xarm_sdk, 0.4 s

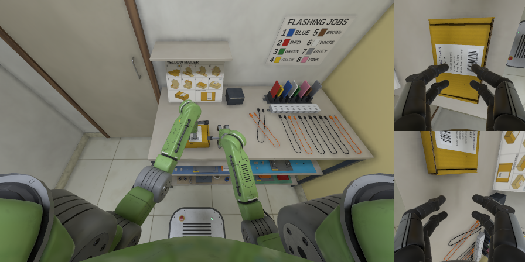R 524 -140 125, 62 1 -78, 78 1 62, 50, tips 18 -33 147, 18 33 147, -18 33 146, -18 -33 147. L 558 29 112, 23 0 -97, -97 -2 -23, 42, tips 18 30 147, 18 -28 146, -18 -28 147, -18 30 147. Base. Head 0 56. Camera 106 -2 795, 56 0 -83, 0 -100 0
right.set_servo_cartesian([523.7, -140.5, 125.0, 141.7, 0.3, 90.9])
right.set_gripper_position(339)
right.move_thumb(18.1, -33.3, 146.7)
right.move_index(18.4, 33.0, 146.8)
right.move_middle(-18.4, 32.9, 146.4)
right.move_ring(-18.4, -33.3, 146.9)
left.set_servo_cartesian([558.1, 28.8, 111.9, -166.8, -0.1, -88.9])
left.set_gripper_position(283)
left.move_thumb(18.4, 29.8, 147.4)
left.move_index(18.4, -28.3, 146.2)
left.move_middle(-18.4, -28.4, 146.5)
left.move_ring(-18.4, 30.1, 147.3)
base.move(0.0, 0.0, 0.0)
head.move(0.0, 56.0)

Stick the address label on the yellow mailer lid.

right.set_servo_cartesian([522.5, -139.7, 125.4, 141.7, 0.3, 90.9])
right.set_gripper_position(341)
right.move_thumb(18.0, -32.9, 146.3)
right.move_index(18.4, 33.6, 146.8)
right.move_middle(-18.4, 32.5, 146.4)
right.move_ring(-18.4, -32.7, 146.5)
left.set_servo_cartesian([570.5, 113.4, 135.7, -166.9, 0.0, -88.8])
left.set_gripper_position(275)
left.move_thumb(18.4, 28.4, 147.1)
left.move_index(18.4, -28.3, 146.1)
left.move_middle(-18.4, -28.5, 146.4)
left.move_ring(-18.4, 28.1, 146.3)
base.move(-0.1, 0.0, 0.0)
